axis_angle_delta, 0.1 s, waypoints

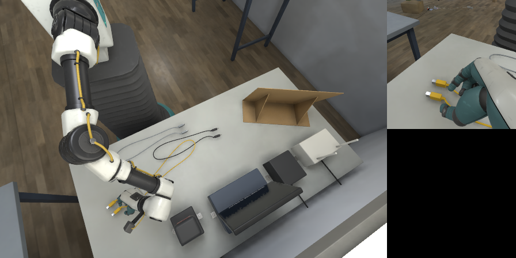R -63 -663 871, -56 -21 -80, -43 90 6, 14, tips 15 26 124, 15 67 126, 6 44 74, -10 40 66, -21 39 60. Base. Camera 210 -727 1682, 12 37 -92, 96 -28 1

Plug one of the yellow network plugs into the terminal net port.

position: -2.9 0.0 -1.7; rotation: 0.47 -0.12 0.87 3.9; gripper: 1.4; thumb: 0.0 0.0 0.0; index: 0.0 0.0 -0.1; middle: 0.0 0.0 -0.1; little: 0.0 0.0 0.0
base: 0.0 0.0 0.0
